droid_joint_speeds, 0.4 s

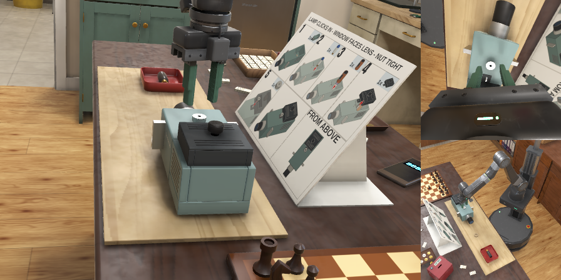R joints 28 41 79 0 59 71, 501 -306 149, 0 0 -100, 99 -15 0, 40. Torso joints 422. Base. Camera -54 -907 443, 64 65 -42, 74 -66 12

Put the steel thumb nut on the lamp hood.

[0.00, 0.11, 0.05, 0.00, -0.15, 0.02, 0.64, 0.000, 0.000, 0.000, 0.000]
